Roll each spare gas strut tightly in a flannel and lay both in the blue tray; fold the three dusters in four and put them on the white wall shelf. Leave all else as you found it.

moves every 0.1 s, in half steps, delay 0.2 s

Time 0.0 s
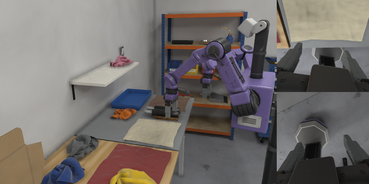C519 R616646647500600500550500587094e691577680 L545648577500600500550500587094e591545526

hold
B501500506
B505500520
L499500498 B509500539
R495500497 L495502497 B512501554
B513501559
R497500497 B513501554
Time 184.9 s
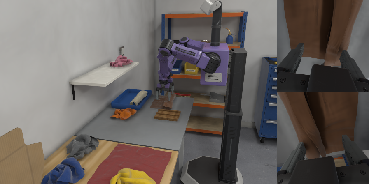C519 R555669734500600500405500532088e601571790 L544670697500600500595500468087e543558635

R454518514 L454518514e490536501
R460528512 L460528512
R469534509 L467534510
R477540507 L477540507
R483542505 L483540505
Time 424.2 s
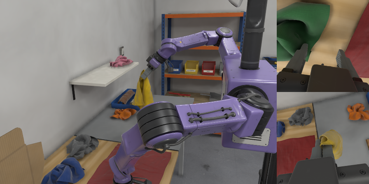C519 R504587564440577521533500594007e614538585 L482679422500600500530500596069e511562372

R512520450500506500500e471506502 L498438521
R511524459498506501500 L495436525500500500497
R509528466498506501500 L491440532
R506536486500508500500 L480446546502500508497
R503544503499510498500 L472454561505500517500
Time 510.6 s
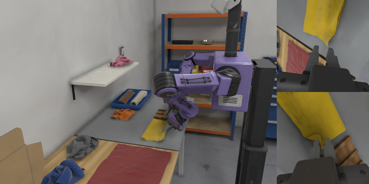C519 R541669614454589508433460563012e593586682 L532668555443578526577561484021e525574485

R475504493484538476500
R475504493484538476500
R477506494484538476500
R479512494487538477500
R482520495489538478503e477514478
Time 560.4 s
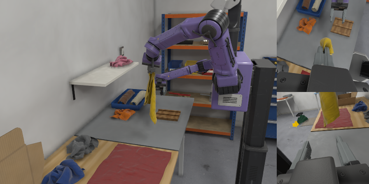C519 R530634629488521403401500513060e618601688 L514581577494574567597519488002e570515479

R500500500
hold
hold
hold
hold
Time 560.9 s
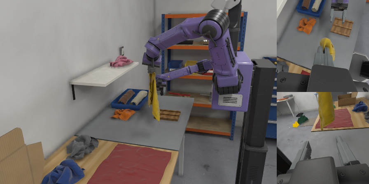C519 R530634629488521403401500513060e618601688 L514581576494574567597519488002e570515479

hold
hold
hold
hold
hold
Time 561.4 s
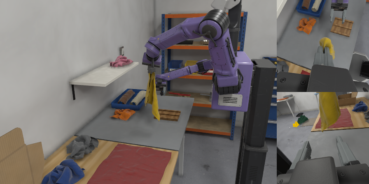C519 R530634629488521403401500513060e618601688 L514581576494574567597519488002e570515479

hold
hold
hold
hold
hold
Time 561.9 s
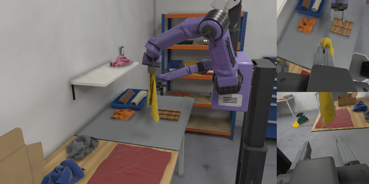C519 R530634629488521403401500513060e618601688 L514581576494574567597519488002e570515479

hold
hold
hold
hold
hold
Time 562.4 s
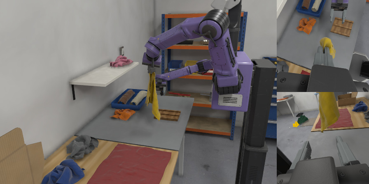C519 R530634629488521403401500513060e618601688 L514581576494574567597519488002e570515479

hold
hold
hold
hold
hold
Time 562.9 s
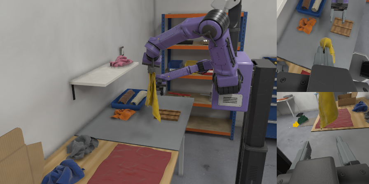C519 R530634629488521403401500513060e618601688 L514581576494574567597519488002e570515479

hold
hold
hold
hold
hold
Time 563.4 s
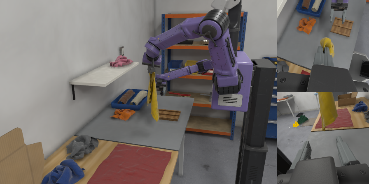C519 R530634629488521403401500513060e618601688 L514581576494574567597519488002e570515479

hold
hold
hold
hold
hold
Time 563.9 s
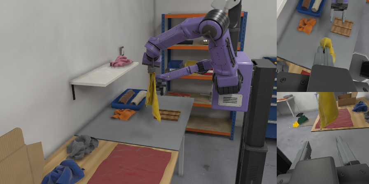C519 R530634629488521403401500513060e618601688 L514581576494574567597519488002e570515479

hold
hold
hold
hold
hold
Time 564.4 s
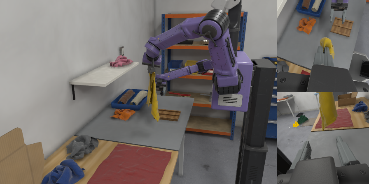C519 R530634629488521403401500513060e618601688 L514581576494574567597519488002e570515479

hold
hold
hold
hold
hold
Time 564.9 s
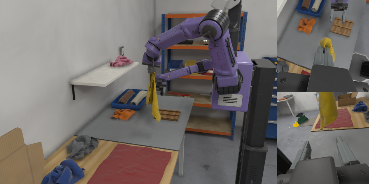C519 R530634629488521403401500513060e618601688 L514581576494574567597519488002e570515479

hold
hold
hold
hold
hold
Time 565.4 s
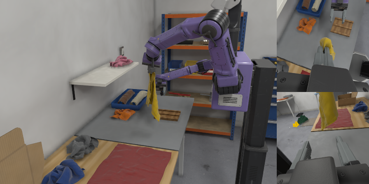C519 R530634629488521403401500513060e618601688 L514581576494574567597519488002e570515479

hold
hold
hold
hold
hold
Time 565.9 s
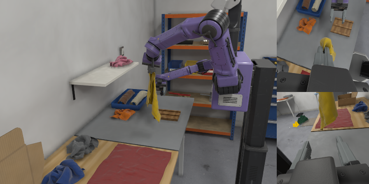C519 R530634629488521403401500513060e618601688 L514581576494574567597519488002e570515479

hold
hold
hold
hold
hold
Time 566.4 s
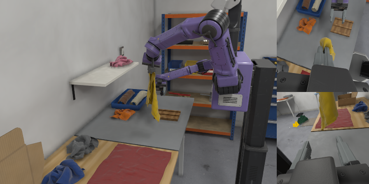C519 R530634629488521403401500513060e618601688 L514581576494574567597519488002e570515479

hold
hold
hold
hold
hold
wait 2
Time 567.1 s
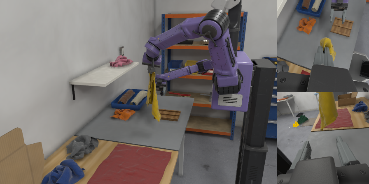C519 R530634629488521403401500513060e618601688 L514581576494574567597519488002e570515479

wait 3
Le484514482
Le470528463
Le458542452
Le454548451
Le452552452
L500498500e451556456
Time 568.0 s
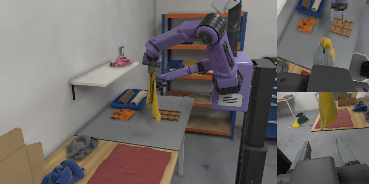C519 R530634629488521403401500513060e618601688 L514581576494574567597519488002e566518475

Le452560460
Le454564464
Le453566468
Le454568472
L500500500e455570476
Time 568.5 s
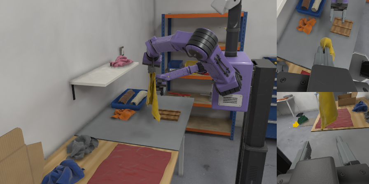C519 R530634629488521403401500513060e618601688 L514581577494574567597519488002e556530466

Le457572482
L500500500498500501500e461564489
L498502501487496504500e472528511
L494506502475492506500
L495508504465488509500
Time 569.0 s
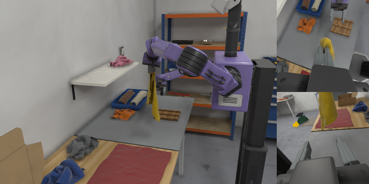C519 R530634629488521403401500513060e618601688 L514581576493575566597519488002e547544461

L493506504459486510500
L493506504457486511500
L494506502457486511500
L494506500459486510500
L494504500459486510500
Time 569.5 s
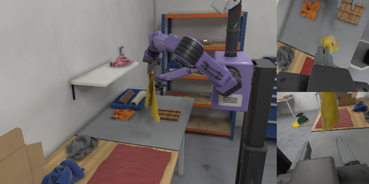C519 R530634629488521403401500513060e618601688 L513583577484588544597522491002e545537471

L494504500459486510500
L494504502459486510500e515458585
L494502502459488510500
L494502502459488510500
L494500500457488511500
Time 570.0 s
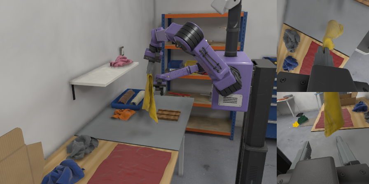C519 R530634629488521403401500513060e618601688 L511584577474596514596527493002e549526487

L496502501457486511500
L496500501459486510500
L496500501459486510500e523494591
L496498501459486510500
L496500499459486508500
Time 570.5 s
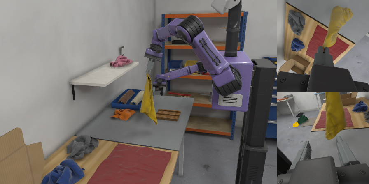C519 R530634629488521403401500513060e618601688 L510584578468593482595532493002e553520507

L496498501459486510500
L496496501461488510500
L499496502471492509500
L498498501
hold
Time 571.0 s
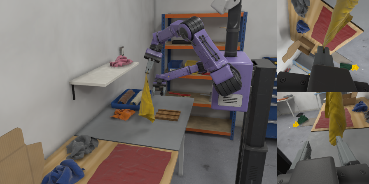C519 R530634629488521403401500513060e618601688 L509584578465581453593536492002e559521526

hold
hold
hold
hold
hold
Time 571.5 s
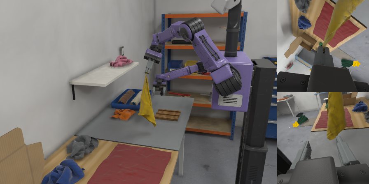C519 R530634629488521403401500513060e618601688 L509584578464578449593537492002e560522530

hold
hold
hold
hold
hold
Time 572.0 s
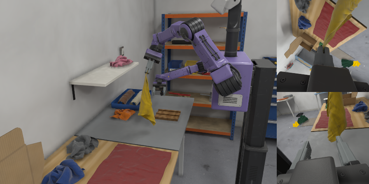C519 R530634629488521403401500513060e618601688 L509584578464579449593537492002e560522530

hold
hold
hold
hold
hold
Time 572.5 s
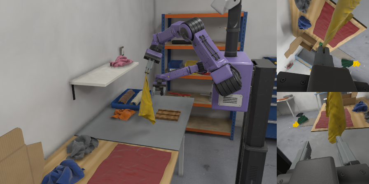C519 R530634629488521403401500513060e618601688 L509584578464579449593537492002e560522530

hold
hold
hold
hold
hold
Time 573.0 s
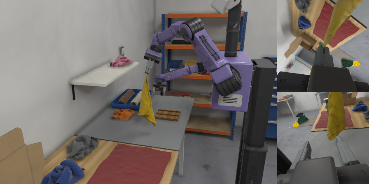C519 R530634629488521403401500513060e618601688 L509584578464579449593537492002e560522530

hold
hold
hold
hold
hold
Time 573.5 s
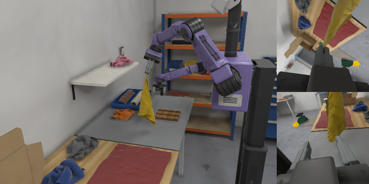C519 R530634629488521403401500513060e618601688 L509584578464578449593537492002e560522530

hold
hold
hold
hold
hold
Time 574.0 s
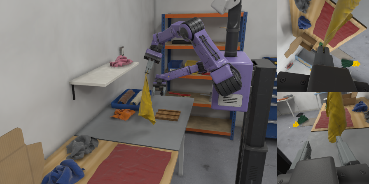C519 R530634629488521403401500513060e618601688 L509584578464578449593537492002e560522530

hold
hold
hold
hold
hold
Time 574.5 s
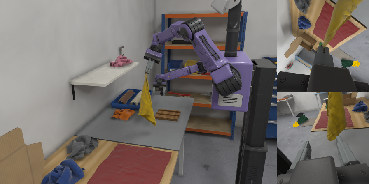C519 R530634629488521403401500513060e618601688 L509584578464579449593537492002e560522530

R500500492500502500500 L501500498504486499500
R501502483500506500497 L503500497506472498500
R501504475500508500500 L505500496508460498500
R503506474500510500500 L505498496508458498500e499510519
R503504474498510501500 L505500496510458497500
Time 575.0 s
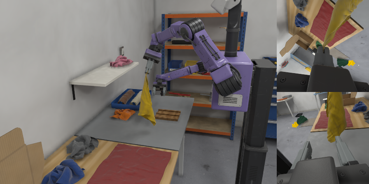C519 R530634627486521403401500514057e618601688 L509584578470580448593536501002e561523531

R503504474498510501500 L505500494510458497500
R502504472498510501500 L505500494510456497500
R502504472500510500500 L505500496510456497500
R503506474500510500500 L506500498510456497500e487512504
R503504474500510500497e515506500 L506500498508458498500e479514498
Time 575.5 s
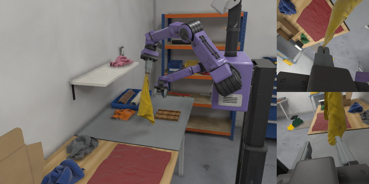C519 R531635622479520404402500521057e621601689 L510584577488584447589533532002e560525535

R502504472498510501500 L505500496508458498500
R502504472498510501500 L503500497510456497500
R501504475498510501500 L503500497510456497500
R503504474500510500500 L504500499510456497500
R503506474500510500500 L504500501508458498500
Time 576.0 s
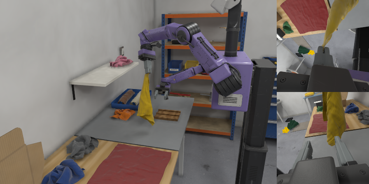C519 R531636616472519406404500528054e624602689 L511584576506587451574528561002e558527536

R503506474500510500500 L504500501508458500500
R502504472498510501500 L504500499508458500500
R503504474498510501497 L504498499510456497500
R502504472498510501500 L502498499510456497500
R503504474500510500500 L502498501510456497500
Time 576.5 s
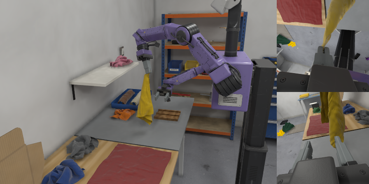C519 R531637611465518408406500535053e626602689 L512584576521590461552523582002e556528535

R503504474500510500500 L502500501510458497500
R503504474500510500500 L503500503510458497500
R503506474498510501500 L502500501510456497500
R503504474498510501500 L501498502510458497500e494492473
L500498500506470498500
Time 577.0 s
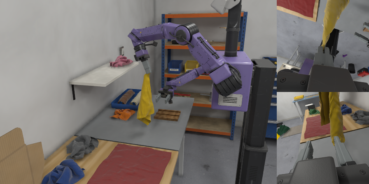C519 R532638605458518411409500542051e627603689 L513584577533591476524516596002e555527532

hold
hold
R500500500 L501500502
hold
hold
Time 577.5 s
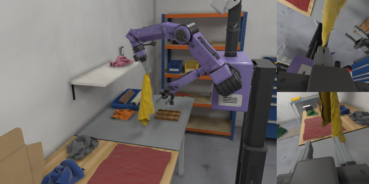C519 R532639603455517412411500545051e627604688 L513584577537592485509513599002e554526529

hold
hold
R499502498 L501500498
hold
hold
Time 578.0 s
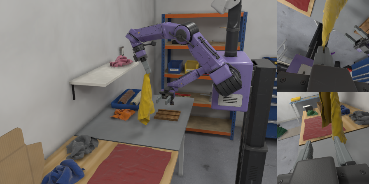C519 R532639602455517412411500545051e627604688 L513584577537592485509513599002e554526529

hold
hold
hold
hold
hold
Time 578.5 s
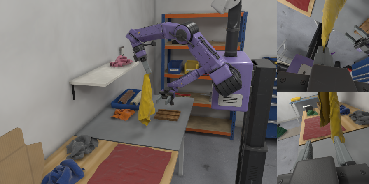C519 R532639602455517412411500545051e627604688 L513584576537592485509513599002e554526529

hold
hold
hold
hold
hold
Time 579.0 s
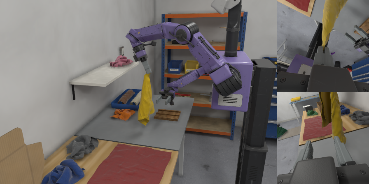C519 R532639602455517412411500545051e627604688 L513584577537592485509513599002e554526529

hold
hold
hold
hold
hold
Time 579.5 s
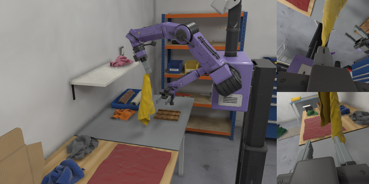C519 R532639602455517412411500545051e627604688 L513584577537592485509513599002e554526529

hold
hold
hold
hold
hold
hold
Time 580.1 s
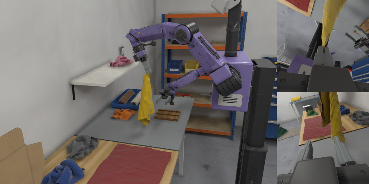C519 R532639602455517412411500545051e627604688 L513584577537592485509513599002e554526529

hold
hold
hold
R491502478500512500494
R482506455500524500500
R478508436500534500500
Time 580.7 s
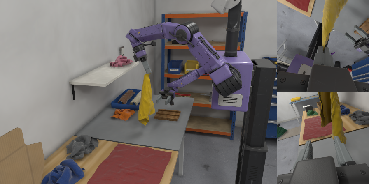C519 R532639602455517412411500545051e627604688 L513584577537592485509513599002e554526529

R477510432500538500494
R477508432500538500500
R476510434500538500494
R476510434500538500500
R479510437502536499497
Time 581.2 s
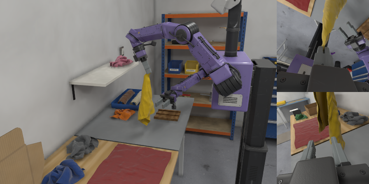C519 R527641591438517424423500563039e624611685 L513584576537592485509513599002e554526529

R486506454502526499500
hold
hold
hold
hold
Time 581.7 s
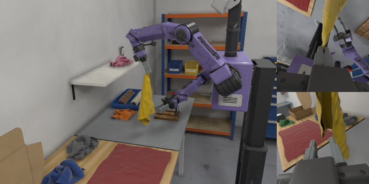C519 R523642580423517439438500579030e618621678 L513584576537592485509513599002e554526529

hold
R486502488500500500495
R470506478
R460508470500500500495
R460508470
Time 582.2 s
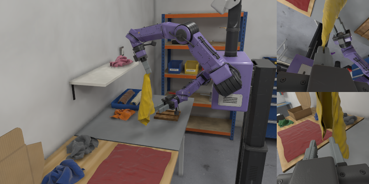C519 R523643579422518440439500579025e617621678 L513584577537592485509513599002e554526529

R473506479
hold
R495500497
R500500500500500500494
hold
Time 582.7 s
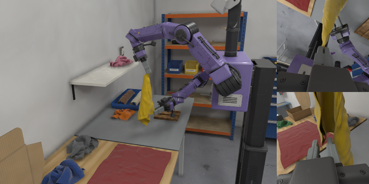C519 R516644574422518439439500579020e610623674 L513584576537592485509513599002e554526529

hold
R500500500500500500495
hold
R500498500500500500497
hold
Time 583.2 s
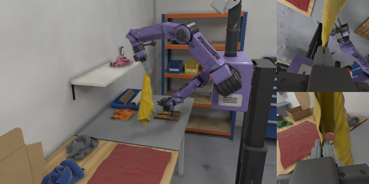C519 R516644574422518439439500579008e610623673 L513584576537592485509513599002e554526529

R500500500500500500504
hold
R500500500500500500497
hold
hold
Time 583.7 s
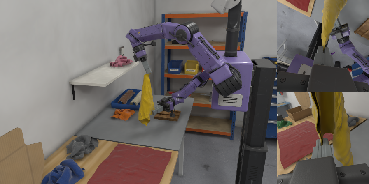C519 R516644574422518439439500579004e610623674 L513584577537592485509513599002e554526529

R500500500500500500504
hold
hold
hold
hold
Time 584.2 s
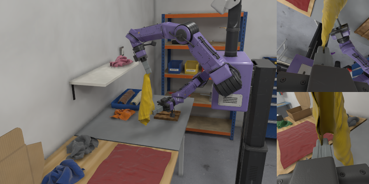C519 R516644574422518439438500579003e609623674 L513584577537592485509513599002e554526529

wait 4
R513490523507488496500 L502506491503500503500
R523482547514476492500 L501512481504500505500
R531474568521466487500 L503516474504498507500
R532472572521464485500 L505518474504498505500
R530472572521464485500 L505516474504498505500
R530472570519466486500 L503516474504498505500
